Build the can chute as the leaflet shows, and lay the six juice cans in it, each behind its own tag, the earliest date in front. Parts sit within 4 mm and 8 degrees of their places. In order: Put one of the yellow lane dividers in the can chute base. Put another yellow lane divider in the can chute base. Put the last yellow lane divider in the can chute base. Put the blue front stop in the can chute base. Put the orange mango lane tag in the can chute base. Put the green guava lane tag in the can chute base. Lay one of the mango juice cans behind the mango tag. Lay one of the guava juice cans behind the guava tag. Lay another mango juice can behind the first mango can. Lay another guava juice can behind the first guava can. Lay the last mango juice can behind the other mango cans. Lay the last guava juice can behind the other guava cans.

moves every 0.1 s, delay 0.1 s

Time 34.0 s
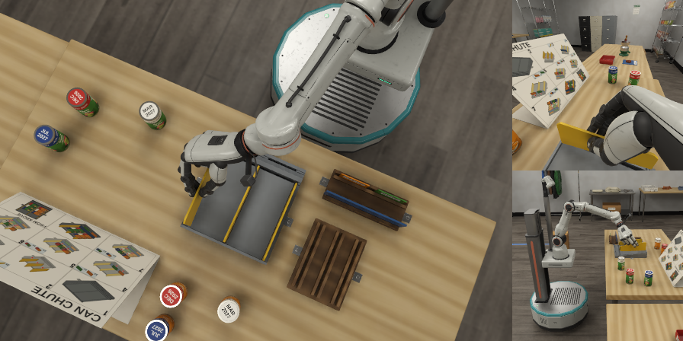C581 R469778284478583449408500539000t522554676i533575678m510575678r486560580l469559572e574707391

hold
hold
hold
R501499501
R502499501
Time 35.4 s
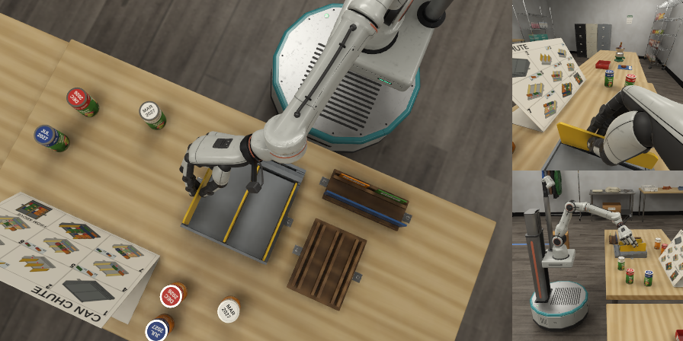C581 R469779284471583453410493543000t522554676i533575678m510575678r486560580l469559572e575707389

R498504502
R499504502
R500504501
R501504500
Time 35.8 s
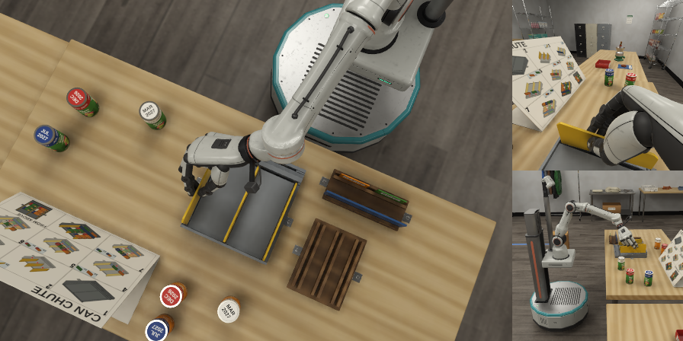C581 R468781285471583453410493543000t522554676i533575678m510575678r486560580l469559572e574708388

R501504500
R501505500
R500505501
R500505501
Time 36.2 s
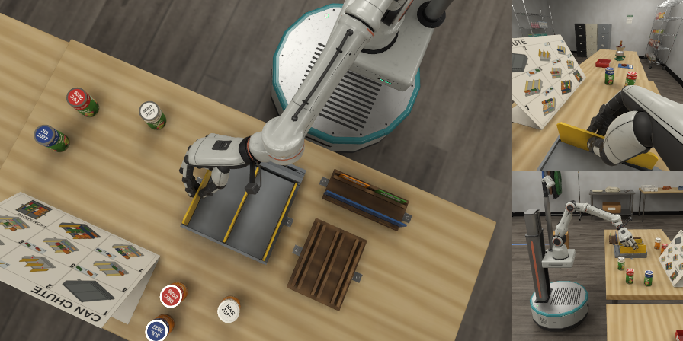C581 R468784284471583453410493543000t522554676i533575678m510575678r486560580l469559572e574708388

R500504501
R501504501
R501505501
R500505501
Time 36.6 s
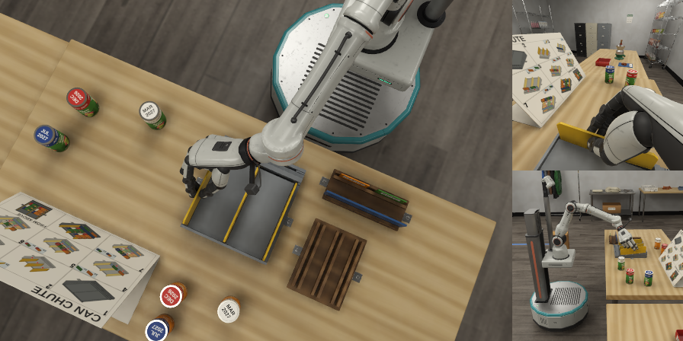C581 R468786284471583453410493543000t522554676i533575678m510575678r486560580l469559572e573708387

R500505500
R500504501
R501504501
R500504501
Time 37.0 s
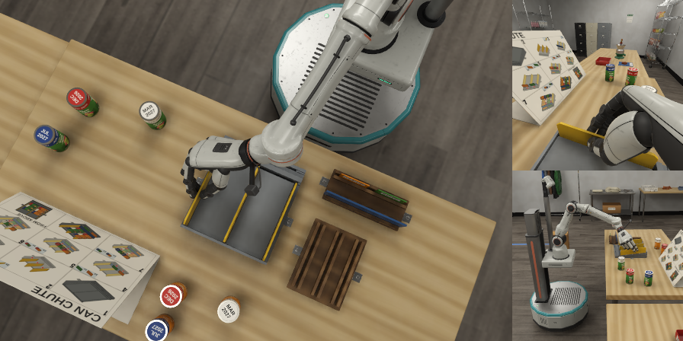C581 R468789284471583453410493543000t522554676i533575678m510575678r486560580l469559572e573709386

R500504500
R500504501
R501504501
R501505501
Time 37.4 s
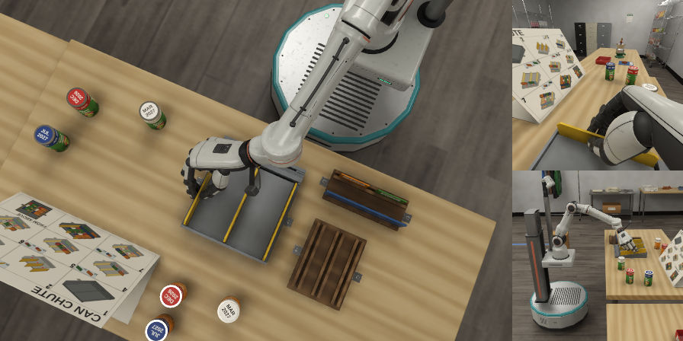C581 R468791284471583453410493543000t522554676i533575678m510575677r486560580l469559572e573709386

R500499501500500500500
hold
Rt501514496i499493498m498491496r499501500
R501499501
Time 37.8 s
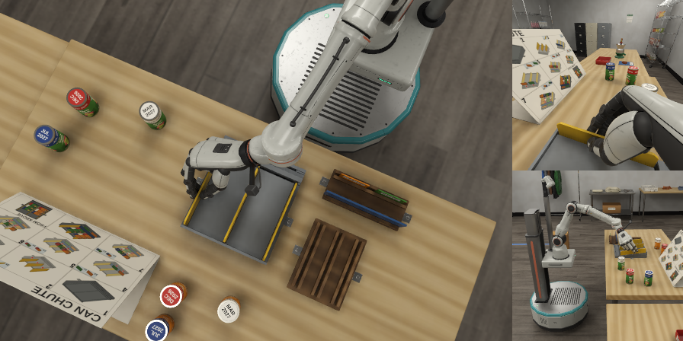C581 R468791284471583452410493543000t522554675i533575678m510575677r486560580l469559572e573709386

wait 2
Rt501513496i498494497m500493496
R501499501t500506498i499497499m500497498
R500498501t500499500i500501500m499500500
Rm500501500
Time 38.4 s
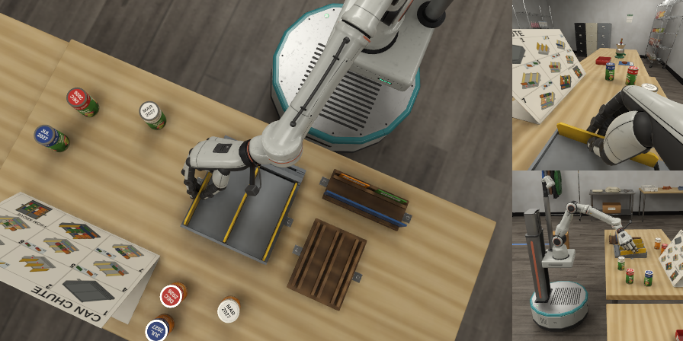C581 R468790284471583452410493543000t522553676i534575678m508575678r485561580l469559573e573709386

R500496501t500499500i500502500m500502500
R501493501t500498500i500502500m500502500
R501486501500500500500t500496500i500504500m500504500
R501481501t500490500i500512500m500512500r500499502l501497504
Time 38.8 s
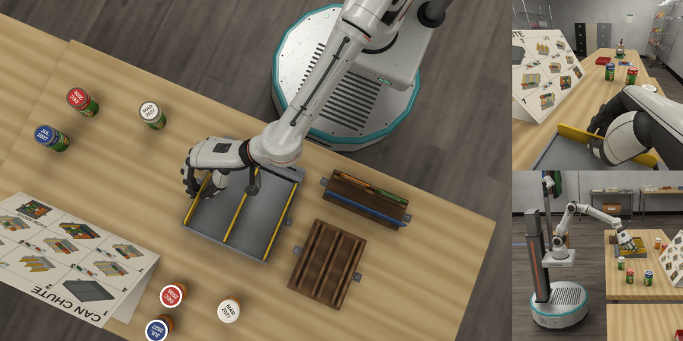C581 R468789284471583452410493543005t521551676i534577678m508577678r485561580l469559573e573709386

R505474500501496500500t500490500i500513500m501513500r500497509l500498504
R511472500501491500500t500495500r500498506l501498508
R522475500501487499500l501499506
R532481500501485499500r500500503l501500504
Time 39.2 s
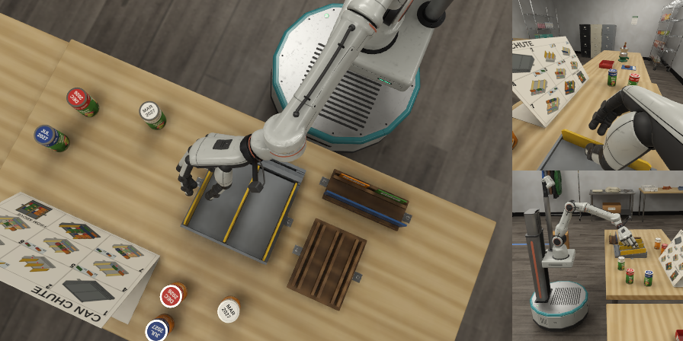C581 R470779284474584452407493537028t521541676i534590678m509590678r485558587l469557578e575707390

R537487499501483500500l501500502
R538493499501482500500r500500503l501500503
R537498499502482499500r500500503
R535500499502482499500r500500503l500499502
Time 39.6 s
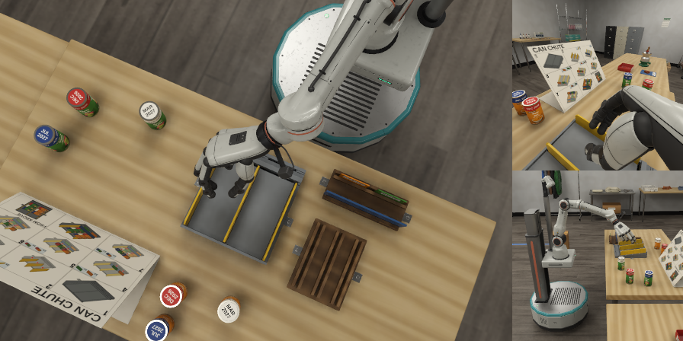C581 R486774283487585449401492513028t521541676i534591678m509591678r486558590l470556583e583702401

R535502498501481499500
R534502498501482499500r500499502
R533503499502482499500l501500500
R533504498502482499500
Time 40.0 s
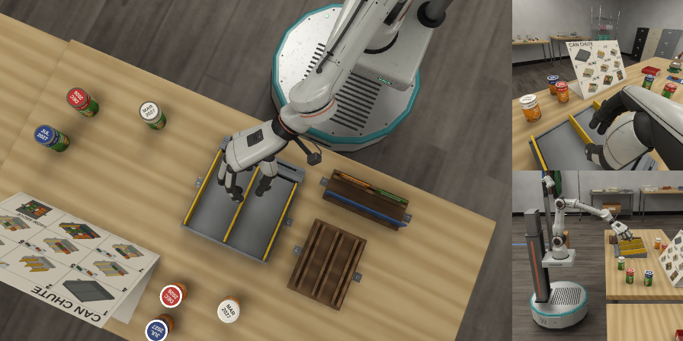C581 R502775282501586449401493486028t521541676i534591678m509591678r486558593l469555585e588701409

R532504498501482499500
R532505498501481498500
R532505498502481498500
R532505497502482499500
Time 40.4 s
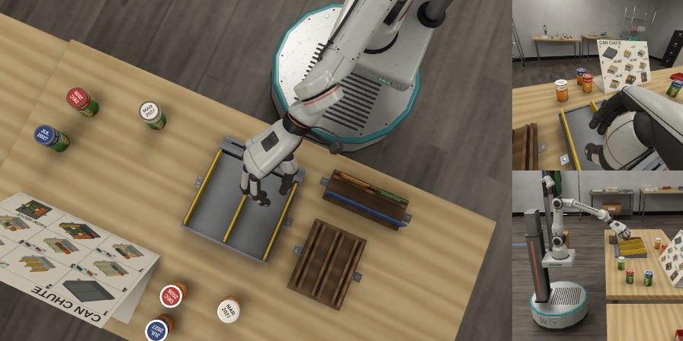C581 R517777282515588454409494460028t521541676i534591678m509591678r486557594l470555585e591700413

R534505497501482499500
R534506497501482498500
R535506497501482498500
R537506496502481498500
